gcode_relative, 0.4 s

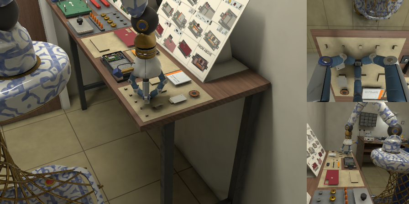R 403 -199 811, 0 -1 -100, 49 87 -1, 19, tips 0 -17 133, 15 9 133, -15 9 133. Base. Camera 37 -980 1436, 35 72 -60, 89 -45 -2

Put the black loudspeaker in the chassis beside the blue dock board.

G91 G1 X0.0 Y0.0 Z0.0 A0.0 B0.0 C0.0 S3.8
M100 (thumb) 0.0 6.8 -4.7
M100 (index) -9.2 -4.8 -7.5
M100 (middle) 9.2 -4.8 -7.5
